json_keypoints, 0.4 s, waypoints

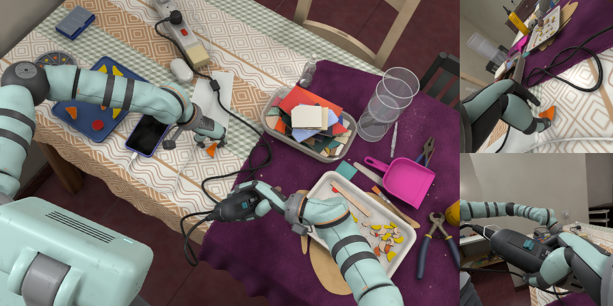R 449 -33 163, -74 49 -47, 46 87 18, 22, tips 11 17 104, 17 56 106, 2 49 104. L 582 133 34, 0 0 -100, -65 76 0, 16, tips 13 -19 104, 13 -60 105, 5 -36 62. Base. Camera 126 -202 1155, 38 23 -90, 63 -77 7
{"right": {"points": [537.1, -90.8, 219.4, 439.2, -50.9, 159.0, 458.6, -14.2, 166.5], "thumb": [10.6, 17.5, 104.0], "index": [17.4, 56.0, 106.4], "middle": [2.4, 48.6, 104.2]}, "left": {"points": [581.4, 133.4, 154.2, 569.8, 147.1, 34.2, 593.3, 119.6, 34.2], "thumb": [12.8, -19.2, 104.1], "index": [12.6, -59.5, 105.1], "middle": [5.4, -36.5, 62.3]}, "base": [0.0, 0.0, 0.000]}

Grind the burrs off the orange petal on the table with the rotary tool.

{"right": {"points": [537.0, -91.1, 220.9, 442.4, -45.4, 161.2, 455.6, -20.4, 166.3], "thumb": [14.2, 28.8, 102.5], "index": [17.1, 46.5, 104.1], "middle": [3.0, 47.9, 103.9]}, "left": {"points": [580.3, 134.1, 131.7, 568.6, 147.8, 11.7, 592.2, 120.3, 11.7], "thumb": [12.9, -19.1, 104.1], "index": [12.8, -59.7, 105.0], "middle": [5.3, -36.5, 61.6]}, "base": [0.0, -0.1, 0.000]}
